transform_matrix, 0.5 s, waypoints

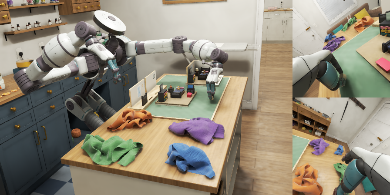R 524 -606 299, 1 1 -100, 93 -36 1, 119, tips 21 -14 152, 30 130 154, 6 130 155. L 906 -96 58, 1 -3 -100, -4 100 -3, 4, tips 21 -41 153, 24 -77 154, 9 -54 87. Base. Camera 1311 -1730 670, -44 83 -34, 90 44 -7
right matrix: 0.358 0.934 0.009 0.524 0.934 -0.358 0.007 -0.606 0.010 0.006 -1.000 0.299; gripper: 0.119; thumb: 0.021 -0.014 0.152; index: 0.030 0.130 0.154; middle: 0.006 0.130 0.155
left matrix: -0.999 -0.036 0.006 0.906 -0.037 0.999 -0.034 -0.096 -0.004 -0.034 -0.999 0.058; gripper: 0.004; thumb: 0.021 -0.041 0.153; index: 0.024 -0.077 0.154; middle: 0.009 -0.054 0.087
base: 0.000 0.000 0.000

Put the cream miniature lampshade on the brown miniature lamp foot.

right matrix: 0.358 0.934 0.010 0.523 0.934 -0.358 0.006 -0.605 0.009 0.007 -1.000 0.300
left matrix: -0.988 -0.051 0.147 0.784 -0.075 0.984 -0.164 -0.058 -0.136 -0.173 -0.976 0.106; gripper: 0.000; thumb: 0.022 -0.050 0.150; index: 0.025 -0.068 0.152; middle: 0.009 -0.053 0.081
